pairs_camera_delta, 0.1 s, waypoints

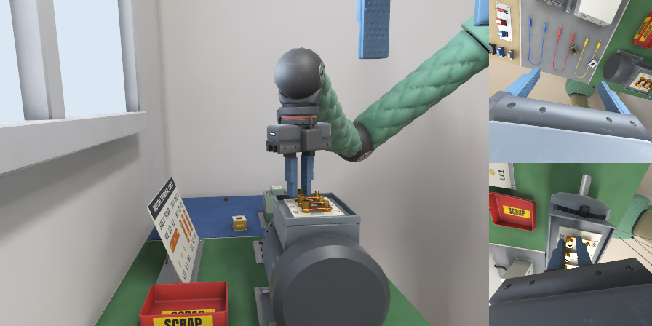R 101 49 665, 2 99 16, 89 -10 45, 20. L 103 -81 211, 3 99 17, -11 -16 98, 110. Base. Camera 389, -3 -99 -16

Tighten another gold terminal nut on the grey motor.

R: position x=-1 y=-1 z=+0 rotation rx=-1.0 ry=-41.2 rz=-6.9 | L: position x=+0 y=+0 z=+0 rotation rx=-0.1 ry=+0.0 rz=+0.0 | base forward=+0 left=+0 turn_left=+0.0
